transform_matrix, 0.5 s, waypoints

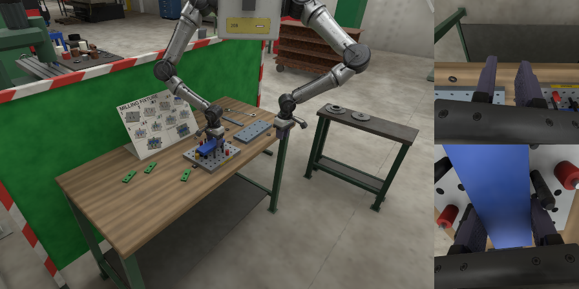R 300 -133 951, -1 1 -100, -54 -84 0, 56. L 320 210 1039, 0 0 -100, 73 -68 0, 27. Base. Camera 1450 66 1739, -81 -13 -57, -16 99 -1
right matrix: 0.840 -0.543 -0.011 0.300 -0.543 -0.840 0.007 -0.133 -0.013 0.000 -1.000 0.951; gripper: 0.056
left matrix: 0.683 0.730 -0.001 0.320 0.730 -0.683 0.002 0.210 0.001 -0.003 -1.000 1.039; gripper: 0.027
base: 0.000 0.000 0.000

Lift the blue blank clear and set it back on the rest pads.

right matrix: 0.840 -0.543 -0.006 0.301 -0.543 -0.840 0.005 -0.133 -0.008 0.000 -1.000 0.941; gripper: 0.046
left matrix: 0.683 0.730 -0.001 0.321 0.730 -0.683 0.002 0.209 0.001 -0.002 -1.000 1.039
